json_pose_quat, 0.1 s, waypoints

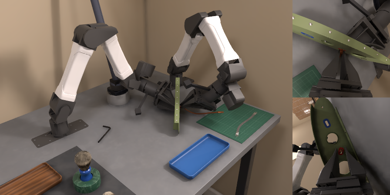R 255 91 34, 87 41 -27, -32 5 -95, 22. L 280 115 44, -61 -30 -74, -74 56 38, 9. Camera 911 -574 578, -69 55 -47, 64 77 -3
{"right": {"position": [0.255, 0.091, 0.034], "rotation": [0.537, -0.633, 0.485, -0.276], "gripper": 0.022}, "left": {"position": [0.280, 0.115, 0.044], "rotation": [0.361, 0.471, -0.805, -0.027], "gripper": 0.009}}

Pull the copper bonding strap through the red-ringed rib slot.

{"right": {"position": [0.257, 0.093, 0.035], "rotation": [0.540, -0.629, 0.487, -0.276]}, "left": {"position": [0.279, 0.116, 0.044], "rotation": [0.363, 0.472, -0.803, -0.026], "gripper": 0.006}}
